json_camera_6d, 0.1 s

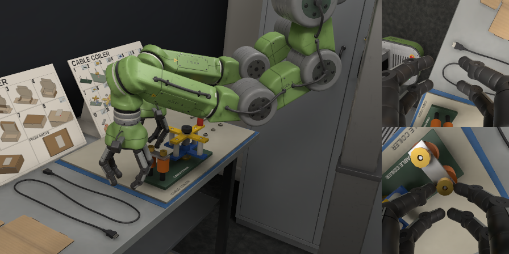R -127 46 1373, -6 91 41, -92 11 -38, 22, tips 19 -19 147, 18 19 147, -18 9 143, -18 -8 143. L -152 121 1074, -7 91 42, -98 -14 14, 32, tips 19 24 147, 18 -23 146, -18 -24 147, -18 24 146. Base. Camera 737, 7 -91 -41
{"right": {"position": [-0.127, 0.046, 1.373], "rotation": [0.389, 0.400, -0.830, -0.919, 0.106, -0.380], "gripper": 0.022, "thumb": [0.019, -0.019, 0.147], "index": [0.018, 0.019, 0.147], "middle": [-0.018, 0.009, 0.143], "ring": [-0.018, -0.008, 0.143]}, "left": {"position": [-0.152, 0.121, 1.074], "rotation": [-0.186, 0.397, -0.898, -0.980, -0.139, 0.142], "gripper": 0.032, "thumb": [0.019, 0.024, 0.147], "index": [0.018, -0.023, 0.146], "middle": [-0.018, -0.024, 0.147], "ring": [-0.018, 0.024, 0.146]}, "base": [0.000, 0.000, 0.000]}

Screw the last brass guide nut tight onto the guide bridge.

{"right": {"position": [-0.133, 0.048, 1.368], "rotation": [0.741, 0.320, -0.590, -0.668, 0.264, -0.695], "gripper": 0.029, "thumb": [0.019, -0.022, 0.146], "index": [0.018, 0.023, 0.147], "middle": [-0.018, 0.019, 0.146], "ring": [-0.018, -0.019, 0.146]}, "left": {"position": [-0.152, 0.122, 1.074], "rotation": [-0.186, 0.397, -0.899, -0.980, -0.139, 0.142], "gripper": 0.032, "thumb": [0.019, 0.024, 0.147], "index": [0.018, -0.024, 0.146], "middle": [-0.018, -0.025, 0.146], "ring": [-0.018, 0.024, 0.147]}, "base": [0.000, 0.000, 0.000]}
